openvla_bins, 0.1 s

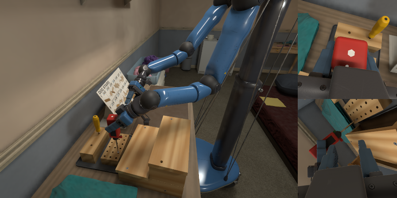R -101 27 828, -34 88 -34, 52 48 71, 40. L -166 115 666, -77 50 40, 11 -52 85, 46. Base. Camera 681, 0 -85 -52

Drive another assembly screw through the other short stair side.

128 128 128 128 128 128 109 128 130 129 128 128 128 98 128 128 128
